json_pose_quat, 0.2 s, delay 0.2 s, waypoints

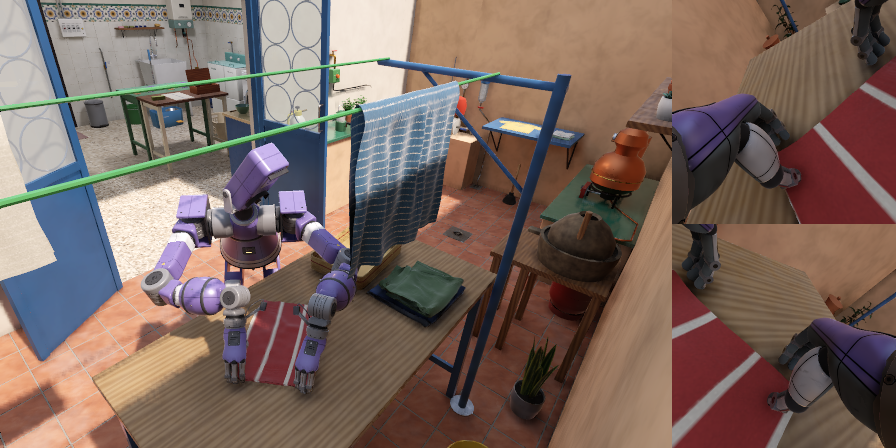R 640 -9 26, -1 0 -100, 100 -8 -1, 43, tips 15 18 124, 21 76 126, 4 76 125, -12 77 122. L 695 175 25, -1 1 -100, -89 45 1, 44, tips 15 -17 125, 21 -77 125, 4 -76 125, -13 -77 122. Base. Camera 1461 102 995, -85 16 -50, 17 99 4
{"right": {"position": [0.640, -0.009, 0.026], "rotation": [0.004, -0.736, -0.676, 0.004], "gripper": 0.043, "thumb": [0.015, 0.018, 0.124], "index": [0.021, 0.076, 0.126], "middle": [0.004, 0.076, 0.125], "ring": [-0.012, 0.077, 0.122]}, "left": {"position": [0.695, 0.175, 0.025], "rotation": [0.003, 0.525, -0.851, -0.005], "gripper": 0.044, "thumb": [0.015, -0.017, 0.125], "index": [0.021, -0.077, 0.125], "middle": [0.004, -0.076, 0.125], "ring": [-0.013, -0.077, 0.122]}, "base": [0.000, 0.000, 0.000]}

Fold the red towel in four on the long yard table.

{"right": {"position": [0.640, -0.009, 0.018], "rotation": [0.004, -0.736, -0.677, 0.004], "thumb": [0.015, 0.017, 0.125], "index": [0.021, 0.077, 0.125], "middle": [0.004, 0.076, 0.126], "ring": [-0.012, 0.078, 0.122]}, "left": {"position": [0.695, 0.175, 0.018], "rotation": [0.001, 0.523, -0.852, -0.001], "thumb": [0.015, -0.018, 0.125], "index": [0.021, -0.076, 0.125], "ring": [-0.013, -0.077, 0.121]}, "base": [0.001, 0.000, 0.001]}
